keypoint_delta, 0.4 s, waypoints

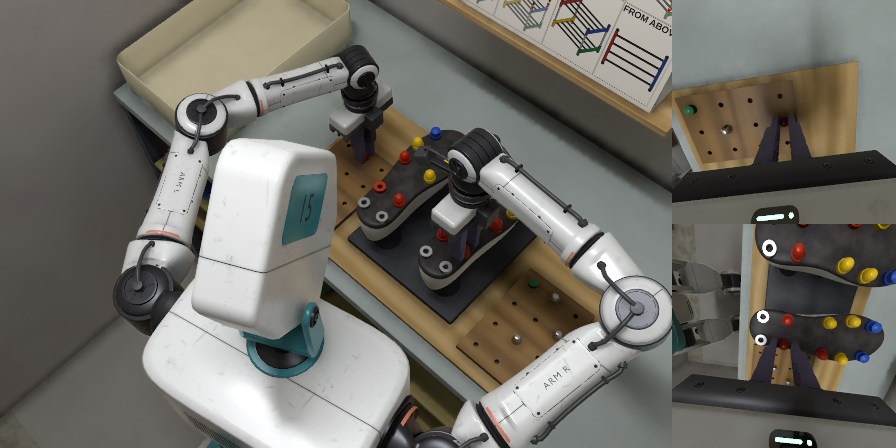R 120 1159 646, 0 100 0, 71 0 71, 26. L -50 1304 954, 0 100 0, 71 0 70, 16. Base. Camera 1344, -7 85 52, 100 8 0

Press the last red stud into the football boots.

R500488500500500500500500500 L500487500489500489511500511 B500500500
